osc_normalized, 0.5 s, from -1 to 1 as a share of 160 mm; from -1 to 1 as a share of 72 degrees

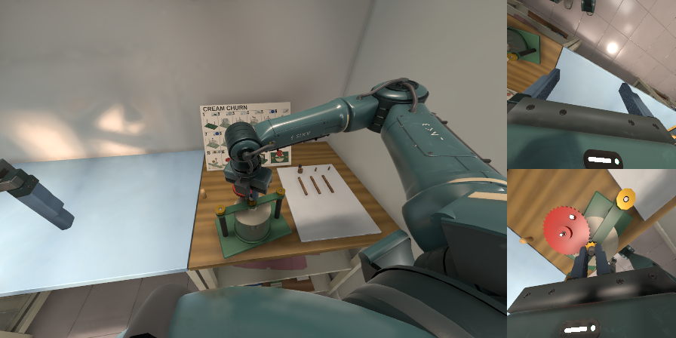R 400 -164 1031, 15 -15 -98, -75 -66 -1, 14. L 336 214 1201, 0 0 -100, 0 100 0, 110. Base. Camera 104 -34 1410, 69 -31 -65, -42 -91 0

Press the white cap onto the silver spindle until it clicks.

[-0.001, 0.001, 0.056, 0.000, 0.000, 0.000, 1.00, 0.000, 0.000, 0.000, 0.000, 0.000, 0.000, -1.00, 0.000, 0.000, 0.000]
